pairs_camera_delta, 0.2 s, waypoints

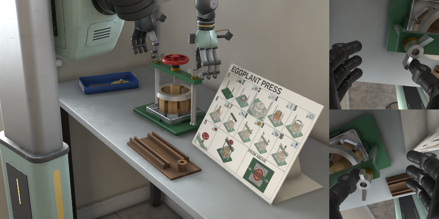R 135 -133 1714, 0 92 39, 32 37 -87, 65, tips 0 -43 145, 23 40 146, 0 40 147, -23 40 147. L -69 -223 1925, 1 92 39, 59 31 -74, 67, tips 0 44 145, 23 -39 147, 0 -40 147, -23 -40 147. Base. Camera 780, 0 -92 -39

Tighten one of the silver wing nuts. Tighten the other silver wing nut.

R: position x=+0 y=+10 z=-21 rotation rx=+0.0 ry=-0.3 rz=-0.3 grip=-1 thumb thumb_x=+0 thumb_y=+2 thumb_z=+0 index index_x=+0 index_y=+1 index_z=+0 middle middle_x=+0 middle_y=+1 middle_z=+0 ring ring_x=+0 ring_y=+0 ring_z=+0 | L: position x=+0 y=-8 z=+21 rotation rx=+0.0 ry=-0.1 rz=+0.2 grip=-2 thumb thumb_x=+0 thumb_y=-2 thumb_z=+0 index index_x=+0 index_y=+0 index_z=+0 middle middle_x=+0 middle_y=-1 middle_z=+0 ring ring_x=+0 ring_y=+0 ring_z=+0 | base forward=+0 left=+0 turn_left=+0.0
